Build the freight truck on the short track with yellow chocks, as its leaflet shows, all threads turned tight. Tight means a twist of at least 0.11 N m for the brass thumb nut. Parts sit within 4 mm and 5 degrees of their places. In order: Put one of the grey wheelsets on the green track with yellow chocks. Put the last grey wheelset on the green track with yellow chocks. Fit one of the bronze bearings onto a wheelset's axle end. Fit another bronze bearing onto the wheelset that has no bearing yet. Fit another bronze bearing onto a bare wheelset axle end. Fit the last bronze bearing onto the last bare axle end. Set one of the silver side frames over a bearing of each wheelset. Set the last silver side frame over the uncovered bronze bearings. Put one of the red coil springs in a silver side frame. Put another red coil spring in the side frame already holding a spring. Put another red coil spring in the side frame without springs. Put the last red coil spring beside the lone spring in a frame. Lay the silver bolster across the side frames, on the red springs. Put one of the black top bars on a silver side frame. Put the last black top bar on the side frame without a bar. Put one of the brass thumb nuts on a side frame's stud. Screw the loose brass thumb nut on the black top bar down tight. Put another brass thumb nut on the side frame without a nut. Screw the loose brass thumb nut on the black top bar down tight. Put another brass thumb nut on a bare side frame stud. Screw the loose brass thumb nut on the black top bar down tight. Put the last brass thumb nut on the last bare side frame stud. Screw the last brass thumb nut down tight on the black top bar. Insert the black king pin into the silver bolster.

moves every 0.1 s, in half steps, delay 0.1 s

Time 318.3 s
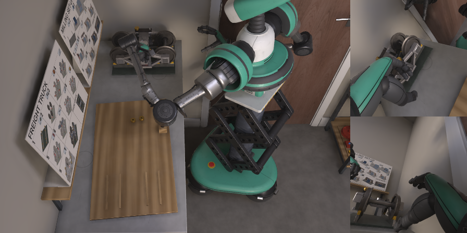C552 R530802610402514488483404524096t515488623i521606624m504606625r487607622l472604602e661800600 L458781542489599498457493410036t515479625i524428625m507428625r490459566l479461559e487764459

L503524399495510494500
L503530409497508493500e561362448
L501540412500506493500
L496552409503504492500
L496560409503504492500
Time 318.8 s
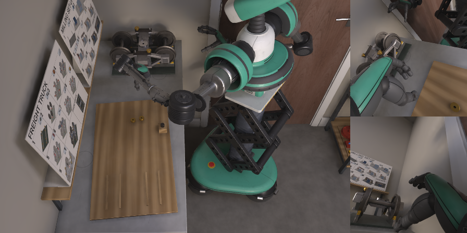C552 R530802611402514488483404524096t515488623i521606624m504606625r487607622l472604602e661800600 L458792513495600497450495413036t515479625i524428625m507428625r490459566l479461559e505730440

L496560409503506492500
L499560421503506492500
L500558441
L500550466500502497500
L500538486
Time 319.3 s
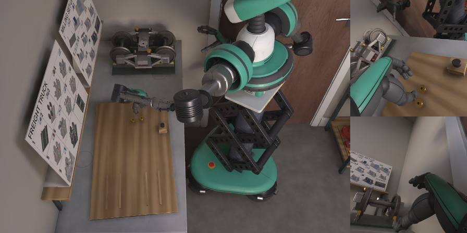C552 R530802610402515488483404524096t515488623i521606624m504606625r487607622l472604602e661800600 L458807495500600500447500415036t515479625i524428625m507428625r490459566l479461559e508728438

L500522497
L500508500
hold
hold
hold
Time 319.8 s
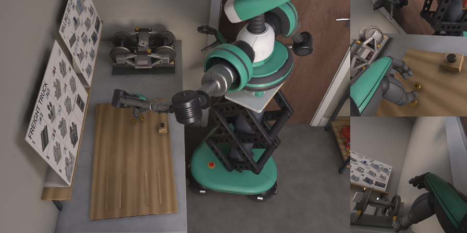C552 R530802610402515488483404524096t515488623i521606624m504606625r487607622l472604602e661800600 L458810495501600499447500415036t515479625i524428625m507428625r490459566l479461559e507729438

hold
hold
L500498500
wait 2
L497516500
L497530500503500500500
L499532502
L500526500
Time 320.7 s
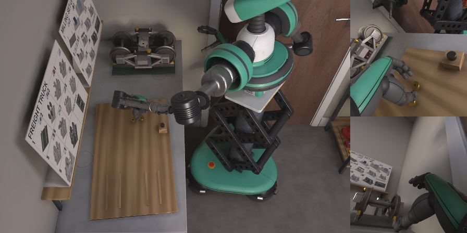C552 R530802610402515488483404524096t515488623i521606624m504606625r487607622l472604602e661800600 L457814495501600501447501415036t515479625i524428625m507428625r490459566l479461559e505732439

L500520500
L500514500
L500508500
hold
hold
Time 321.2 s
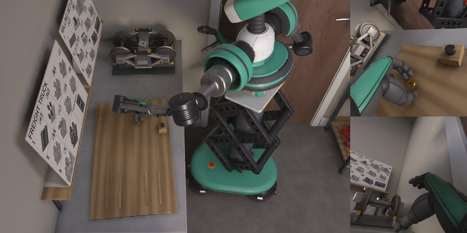C552 R530802610402515488483404524096t515488623i521606624m504606625r487607622l472604602e661800600 L457819495501600501447501415036t515479625i524428625m507428625r490459566l479461559e505733439

hold
Lt500494500i500504500m500504500
hold
Lt500494500i500504500m500504500
Lt500495500i500504500m500504500
Lt500495500i500504500m500504500
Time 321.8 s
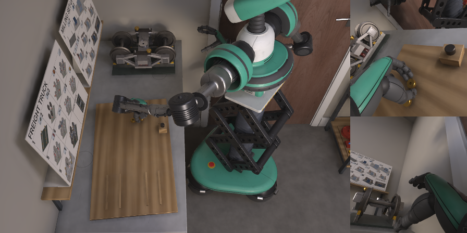C552 R530802610402515488483404524096t515488623i521606624m504606625r487607622l472604602e661800600 L457819495501600501447501415024t515472625i524433625m507433625r490459566l479461559e505733439

Lt500495500i500504500m500504500
Lt500495500i500504500m500504500
Lt500500499i500499500m500505500
Lt501495498i500502499m500501499
Lt501489496i499504498m499503498r500500498l500499498
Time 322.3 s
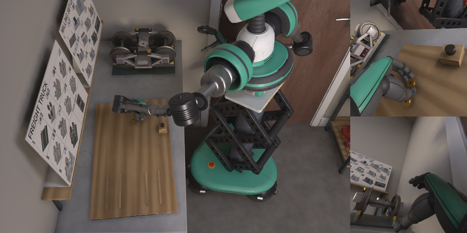C552 R530802610402515488483404524096t515488623i521606624m504606625r487607622l472604602e661800600 L457819495501600501447501415019t515470624i524435625m507437626r490459566l479461559e505733439

Lt501485496i499506499m499504498r500500497l501500497
Lt501489497i499505499l501500497
L500488503r500500497l501499497
L501468506t501491498i499506498m500505498r500500497l501500498
L499450519500494500500l500500498
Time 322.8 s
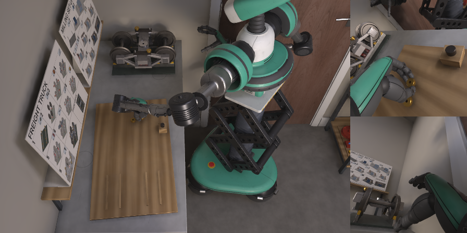C552 R529802610402515488483404524096t515488623i521606624m504606625r487607622l472604602e661800600 L457816495501600501447501415017t515467624i524436625m506436625r490459561l479460555e505732439

L497442539498486499500r500500497l500500498
L496436558497480498500t501489497l500500498
L495430570497474498500t501488497r500499497l500499498e497490505
L493426576497472498500m500505498l500499498
L495426577497472498500t502487496i499506498r500499498
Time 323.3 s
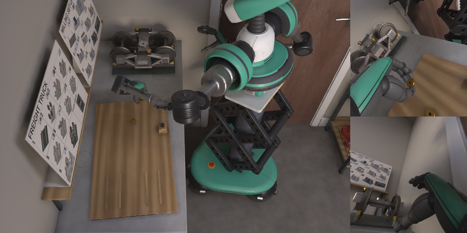C552 R529802610402515488483404524096t515488623i521606624m504606625r487607622l472604602e661800600 L456800509502600498462499407016t514468624i524436625m506437625r490459558l479460552e506730439

L495428580498472499500m500506498r500499499l500499499
L493430583498470499500t502487496
L490440586500470500500i499507498r499499499
L486456586502466501500r499499499
L483470586503462502500
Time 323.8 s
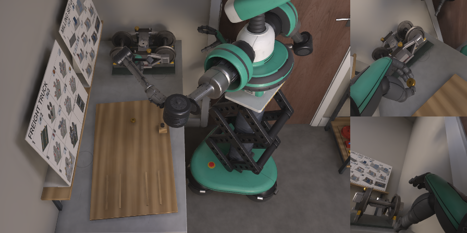C552 R530802610402515488483404524096t515488623i521606624m504606625r487607622l472604602e661800600 L454781534504600497492497400016t515467624i524436625m506437625r490458556l478459551e495749446

L480480587504462505500
L485486587505464506500
L488492587505464506500
L488498590504464505500
L490500594502464504500
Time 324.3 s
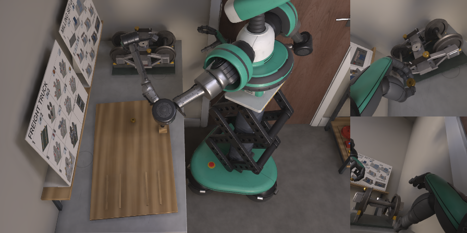C552 R530802610402515488483404524096t515488623i521606624m504606625r487607622l472604602e661800600 L450778558501600501527501404016t515467624i524436625m506437625r490457556l478459551e484766465

L494500599500464503500
L500502603502464501500
L505502607500464500500
L511502606500464500500
L518502606499464502500e488492604
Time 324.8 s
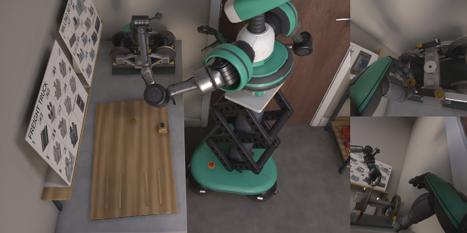C552 R529802610402515488483404524096t515488623i521606624m504606625r487607622l472604602e661800600 L449778583501600501555501416016t515467624i524436625m506437625r490457556l478459551e478770486

L525502603497466500500e492480602
L532498601497466500500e500478603
L537498597499466502500e512480604
L539498587499468502500
L534502573499474502500
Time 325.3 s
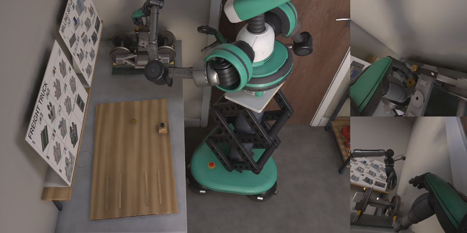C552 R529802611402514488483404524096t515488623i521606624m504606625r487607622l472604602e661800600 L459777613501600500581500441016t515467624i524436625m506437625r490457556l478459551e479765520

L523510553499482502500
L514520532500488500500
L507526515500494500500t500487496m500507497
L502528504
L501520498
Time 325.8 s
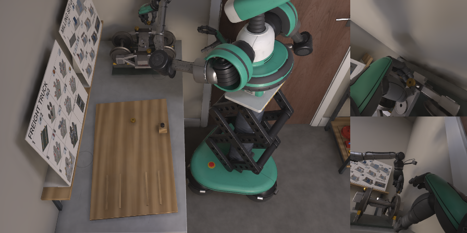C552 R529802610402515488483404524096t515488623i521606624m504606625r487607622l472604602e661800600 L462782621500600499586499450016t514467624i524436625m506437625r490457556l478459551e482766529

L501510498
hold
hold
hold
L501502498
L501506498
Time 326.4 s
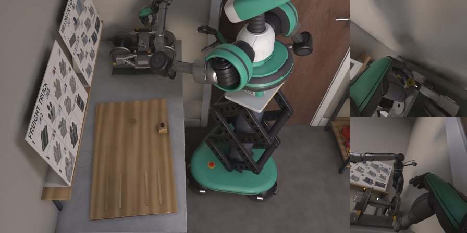C552 R530802610402515488483404524096t515488623i521606624m504606625r487607622l472604602e661800600 L463784621500600499586500449016t514467624i524436625m506437625r490457556l478459551e482767528

L501508498
L501508498
L501510498t502487496
L500510500
L500510500
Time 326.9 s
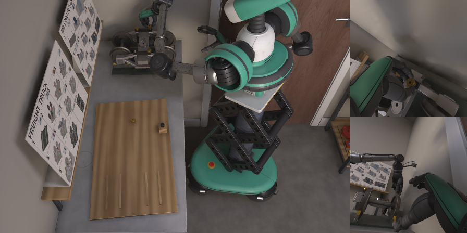C552 R530802610402515488483404524096t515488623i521606624m504606625r487607622l472604602e661800600 L463787621500600499586500449016t514467624i524436625m506437625r490457556l478459551e482768528

L500510500
L500508500500524500500
L498504499500568500500
L498500499500572500500e484502457
L498500499503538500500
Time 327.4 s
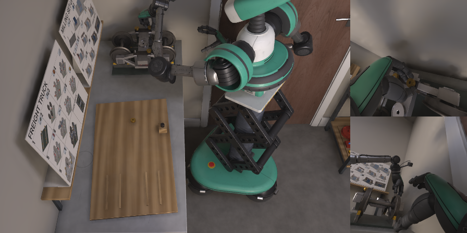C552 R530802610402514488483404524096t515488623i521606624m504606625r487607622l472604602e661800600 L463788620500600499567499426016t515468624i524436625m506437625r490457556l478459551e481769523

hold
L500500500500502500500
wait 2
Lt500493498i499504499m500503499
Lt499500500i500501500m500501500
Lt500501500i500499500m500499500
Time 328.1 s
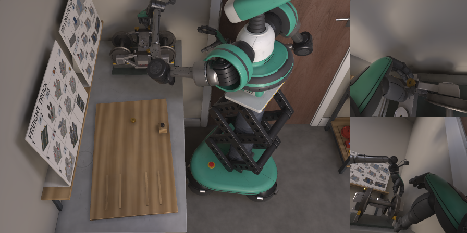C552 R530802610402515488483404524096t515488623i521606624m504606625r487607622l472604602e661800600 L463788621500600500559500419020t515470625i524435625m506436625r490457556l478459551e480769521

Lt500501500i500498500m500498500
Lt500502500i500497500m500497500
Lt500502500i500497500m500497500
Lt500503500i500497500m500497500
Lt500504500i500499500r500502503l501502502
Lr500502506l501502505
Lr500502506l501502505
L497500505r500500503
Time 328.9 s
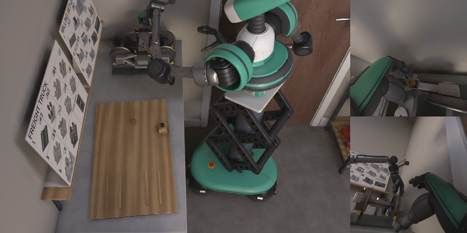C552 R530802610402515488483404524096t515488623i521606624m504606625r487607622l472604602e661800600 L463788620500600500559500419028t514474625i524432625m506432625r490460560l479461554e480769521

L490500515r500500502l500500502
L481498516r500500502l500500502
L477498505500498500500
L473500503t501495499r500500502l500500502
L473500510500500500500t501493499r500500502
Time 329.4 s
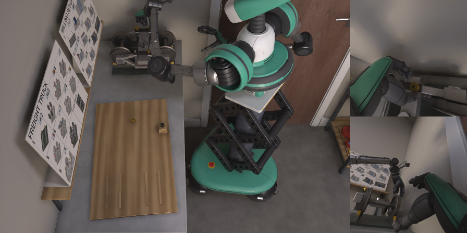C552 R530802610402514488483404524096t515488623i521606624m504606625r487607622l472604602e661800600 L458788623500600500560499420034t514481625i524432625m506432625r490460564l478461558e480768523

L481500521t501492498
L492500529t502491498
L506500529t503492499
L520498524t504495500
L527498514
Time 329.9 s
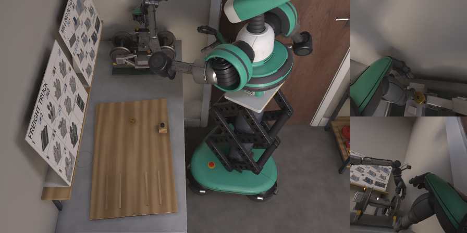C552 R529802611402515488483404524096t515488623i521606624m504606625r487607622l472604602e661800600 L456788629501600499559499420023t513469623i524432625m506432625r490460566l478461559e482766529

L530500502t504502501
L525502488t502504501
L517500480t501505501
L507500473t499507501
L495502469t497509501
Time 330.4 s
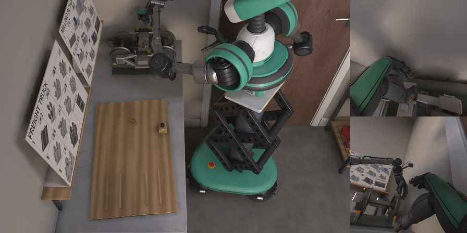C552 R530802611402514488483404524096t515488623i521606624m504606625r487607622l472604602e661800600 L462788626500600500559500420023t520470623i524432625m506432625r490460566l478461559e482768526

L482502473t495509501
L473502483t493506501
L468502497t492502500
L470500511t493497500
L481498521t495493499
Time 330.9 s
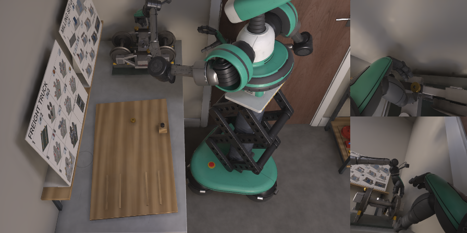C552 R529802610402515488483404524096t515488623i521606624m504606625r487607622l472604602e661800600 L456789623501600499560499420036t513483625i524432625m506432625r490460566l478461559e481768524

L493498527t499492499
L505500528t502492499
L517500524t505492500
L526500516t508494500
L532500503t509498501e500500497
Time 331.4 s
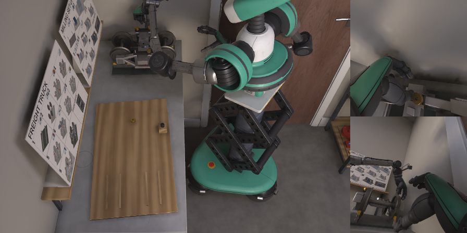C552 R529802610402515488483404524096t515488623i521606624m504606625r487607622l472604602e661800600 L457789629500600499559499420024t508471623i524432625m506432625r490460566l478461559e482767529

L531502490t508503501
L521502478t506507502
L508502471t503509502
L495502469t499510502
L484502474t496510501
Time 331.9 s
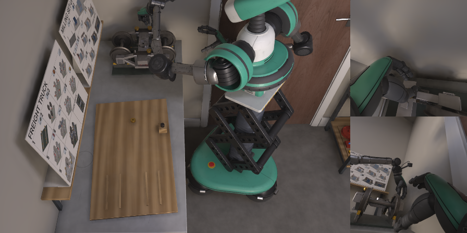C552 R530802611402514488483404524096t515488623i521606624m504606625r487607622l472604602e661800600 L462789625500600500559500419026t523472625i524432625m506432625r490460566l478461559e481768525

L473502483t493507500
L469500495t492503500
L470500508t491498499
L477500518t493493499
L490500527t497491499
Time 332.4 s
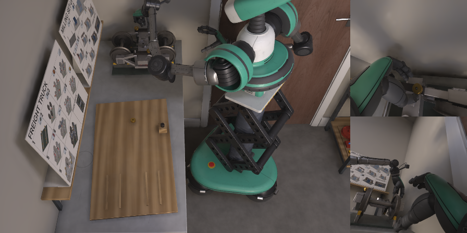C552 R529802610402515488483404524096t515488623i521606624m504606625r487607622l472604602e661800600 L455789624501600499559499420037t511484625i524432625m506432625r490460566l478461559e481767525

L505500528t501490499
L517498524t504490499
L526498516t507492499
L533500506t509495500
L530500492t509501501
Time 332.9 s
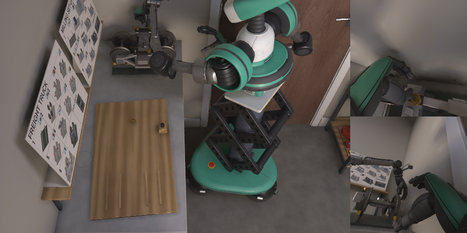C552 R529802611402515488483404524096t515488623i521606624m504606625r487607622l472604602e661800600 L459789629500600500559500419019t511466622i524432625m506432625r490460566l478461559e483767529

L523502477t507506502
L509502470t504509502
L495502469t500511503
L482502473t497511502
L474502482t494509502
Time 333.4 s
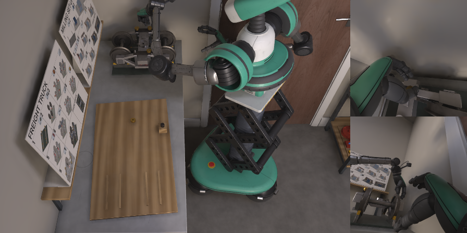C552 R530802611402514488483404524096t515488623i521606624m504606625r487607622l472604602e661800600 L461789624500600500559500419029t523475625i524432625m506432625r490460566l478461559e481769524

L470502494t492505501
L470502508t491499500
L477502518t493493499
L490500527t496490498
L505500528t500489498
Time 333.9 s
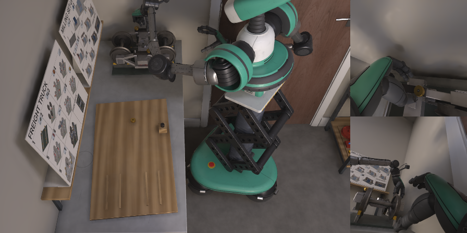C552 R529802610402515488483404524096t515488623i521606624m504606625r487607622l472604602e661800600 L455789625501600499559499420036t511483625i524432625m506432625r490460566l478461559e481768525

L517500524t504490499
L526500516t507489499
L533500509t512487499e498500499
L534502497t514492500
L529500486
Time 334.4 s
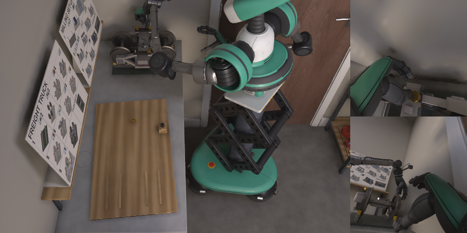C552 R529802610402515488483404524096t515488623i521606624m504606625r487607622l472604602e661800600 L459789628500600500559500419016t509463621i524432625m506432625r490460566l478461559e482767528

L519498477t513507503
L500500468t507511503
L482502470t502513503
L466502476t497513502
L472502473t496512502
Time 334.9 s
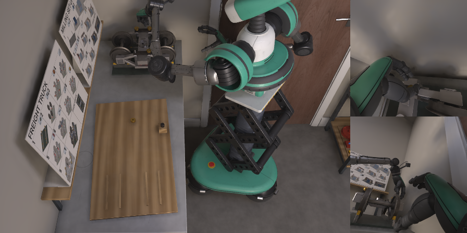C552 R530802611402514488483404524096t515488623i521606624m504606625r487607622l472604602e661800600 L460789624500600500559500419024t529471623i524432625m506432625r490460566l478461559e481768524

L493500458t491507501
L516500460t491501501
L531500480t491497500
L533500501t494495499
L536500515t496495499
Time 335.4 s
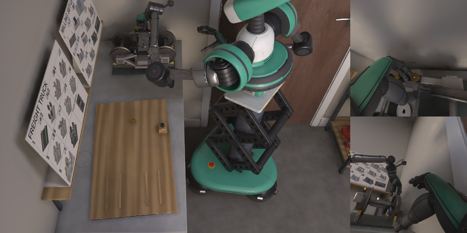C552 R529802610402515488483404524096t515488623i521606624m504606625r487607622l472604602e661800600 L461789616500600500560500420035t517479625i524427626m506432625r490460566l478461559e479770517

L534500524i500507499
L526500528i500508499
L509500533
L483500537i500500501m501505499
L468500524i500499500m500501500
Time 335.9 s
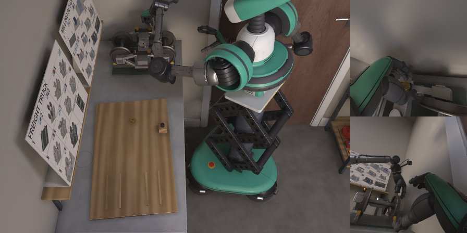C552 R530802610402514488483404524096t515488623i521606624m504606625r487607622l472604602e661800600 L466789624500600499559499420028t515475624i524433625m506431625r490460566l478461559e481770523

L468500497
L469498478i500499500
L464500472
L471500472t492497499
L495500469e489502470
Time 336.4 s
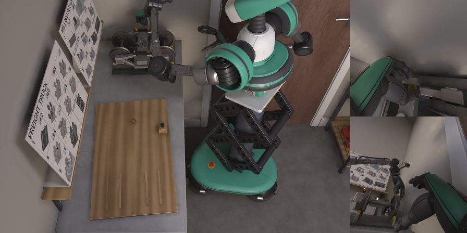C552 R530802611402514488483404524096t515488623i521606624m504606625r487607622l472604602e661800600 L458789622500600500559499420034t520481625i524431626m506432625r490460566l478461559e480769522

L515502482t492492499e493502478
L526504501t499498500
L524502512t501500500
Lt502501500
Lt502501500m500499500
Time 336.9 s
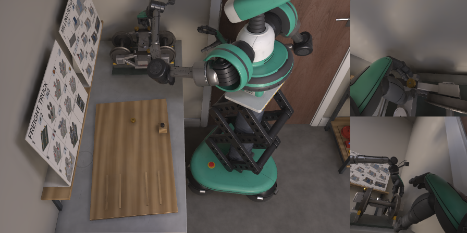C552 R530802611402514488483404524096t515488623i521606624m504606625r487607622l472604602e661800600 L463789621500600499559499420028t514475624i524431626m506432625r490460566l478461559e480769521

hold
hold
L503498524m500499501
L503496541
L492498521
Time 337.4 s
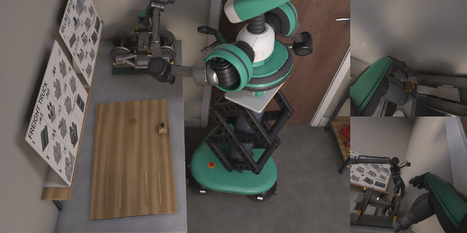C552 R530802610402515488483404524096t515488623i521606624m504606625r487607622l472604602e661800600 L463789625501600499559499419032t515478624i524431626m506431626r490460566l478461559e481768525

L476498488
L467500474t498496500m500501500
L464500472t494495500
L481500465t492493499
L506500460t493490499
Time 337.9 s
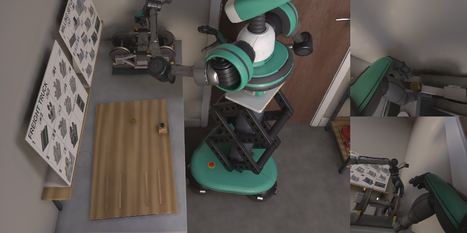C552 R530802610402514488483404524096t515488623i521606624m504606625r487607622l472604602e661800600 L457789620500600500560499420030t515476625i524431626m506431626r490460566l478461559e480769520

L528500474t499497499
L536500491t501501500
L536498508t502502500
L535500520t502502500i500505499
L529500528t501501500i500509498
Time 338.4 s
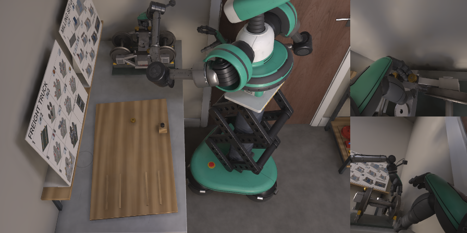C552 R529802610402515488483404524096t515488623i521606624m504606625r487607622l472604602e661800600 L464789618500600500560500420031t515475624i524425626m505431626r490460566l478461559e480771519

L522500535501502498500i499509498
L501500537
L476500534i500500501m501503498
L467500511i500498501m500501499
L467500484
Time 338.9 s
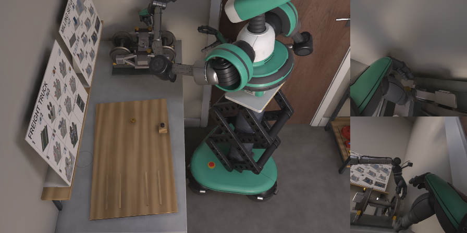C552 R530802611402514488483404524096t515488623i521606624m504606625r487607622l472604602e661800600 L463789626501600500559499420028t515475624i523433625m506432625r490460566l478461559e482769526

L464498475m500499501
L464500475t493498500e489494477
L482502470
L501502467t488498500
L516502484t487495499
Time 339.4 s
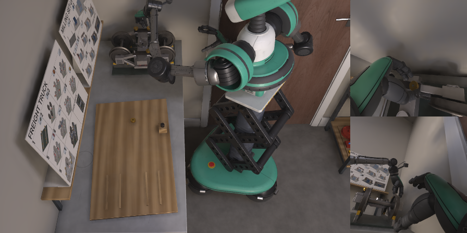C552 R530802611402514488483404524096t515488623i521606624m504606625r487607622l472604602e661800600 L459789620500600500560500420030t516476625i523432625m506431626r490460566l478461559e480769520

L524502507t497498499
L518500513t500500499
L508500506t503501500
hold
hold
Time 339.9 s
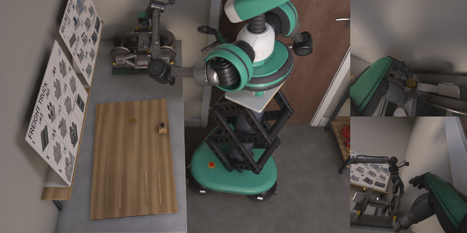C552 R530802611402514488483404524096t515488623i521606624m504606625r487607622l472604602e661800600 L462789621500600500560500420029t515475624i523432625m506431626r490460566l478461559e480770521

hold
hold
Lt500495500i500505500m500506500
hold
L498502499t500495500i500505500m500506500
Lt500496500i500505500m500506500
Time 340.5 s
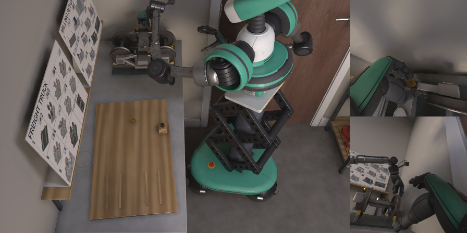C552 R530802611402514488483404524096t515488623i521606624m504606625r487607622l472604602e661800600 L462789621501600500560500420022t515472624i523435625m506435626r490460566l478461559e480770521

Lt500501500i500505500m500506500
Lt500495499i500503499m500503499
Lt502481494i499508497m499508496r500500498l501500498
Lt503469488i498513495m499513493r500500497
Lt504467486i497515494m499514493l501499497
Lt503467486i497516494m499515493r500500497
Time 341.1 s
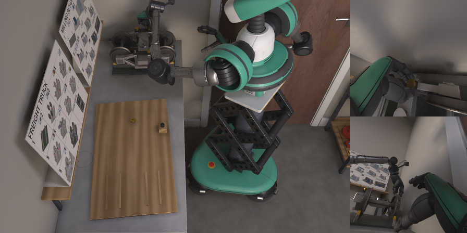C552 R530802610402515488483404524096t515488623i521606624m504606625r487607622l472604602e661800600 L462789621500600500560500420015t515469624i524439625m506439625r490460564l479461557e480770521

Lt503468486r500500497l501499498
Ll500500498
L498500499500512500500r500500497l500500498
L498500499500532500500
L498500499500546500500i497517493r500499497l500499498
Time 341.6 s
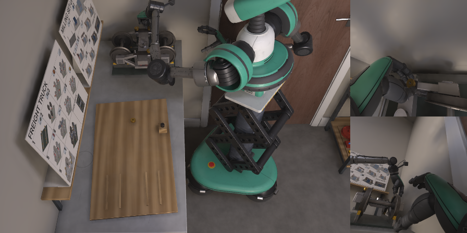C552 R530802610402514488483404524096t515488623i521606624m504606625r487607622l472604602e661800600 L462789621501600500550500414014t517468624i524438625m505440625r490460559l479460554e480770520

L500500500500552500500
L500500500500552500500
L500500500500552500500t498469487i498519493r500499498l500499498
L503500500500544500500
L503500500501530498500t495469486m500512494r500499499
